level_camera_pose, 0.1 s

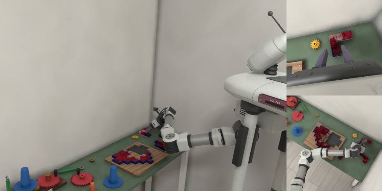R 84 761 1715, -55 74 39, 58 0 82, 43. Base. Camera 814, 2 29 96, 100 -6 0
R521690679445574539558500582043 B500500500

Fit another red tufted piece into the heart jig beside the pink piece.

R521692679445574538557500582043
